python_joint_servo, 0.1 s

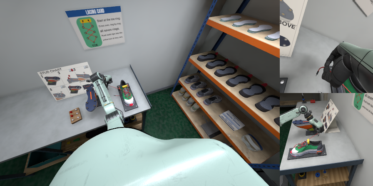R joints -1 35 73 -22 -79 36, 792 -51 100, 0 0 -100, 80 -59 0, 0, tips 22 47 129, 25 62 131, 8 54 76, -13 51 68. Torso joints 712. Base. Camera 94 -36 822, 51 -28 -81, -48 -88 0
arm.servo_j([-0.011, 0.616, 1.280, -0.380, -1.371, 0.622])
arm.gripper.move(0.000)
arm.move_thumb(0.022, 0.047, 0.129)
arm.move_index(0.025, 0.062, 0.131)
arm.move_middle(0.008, 0.054, 0.076)
arm.move_ring(-0.013, 0.051, 0.068)
torso.move(0.712)
base.move(0.000, 0.000, 0.000)

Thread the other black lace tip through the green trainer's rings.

arm.servo_j([-0.010, 0.615, 1.280, -0.379, -1.367, 0.620])
arm.move_thumb(0.023, 0.055, 0.125)
arm.move_index(0.027, 0.053, 0.125)
arm.move_middle(0.008, 0.053, 0.076)
